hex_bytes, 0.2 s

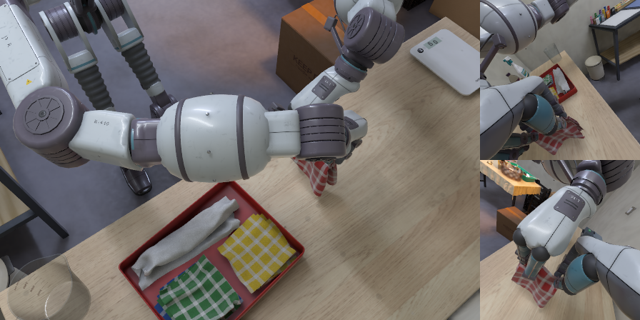R 201 775 463, 1 100 1, 76 -1 65, 0, tips 22 47 154, 28 65 155, 6 61 154. L 144 776 529, 0 100 1, 76 0 65, 0, tips 21 -46 154, 30 -63 155, 5 -60 152. Base. Camera 1790, 0 87 50, 100 0 0

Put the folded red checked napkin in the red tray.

6F16EC8047F78037BCFEC8008008008008008008008008007026D28088108037B6FFF800800800800800800800800800800800800
